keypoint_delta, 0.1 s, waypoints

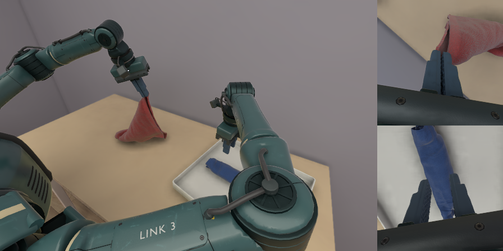R 142 396 440, 6 99 15, 66 -15 74, 26. L -156 273 587, 30 93 20, -95 29 7, 2. Base. Camera 548, 1 58 82, 100 -1 0

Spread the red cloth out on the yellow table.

R500501499500499502500499502 L525446446531489504518485516 B500500500
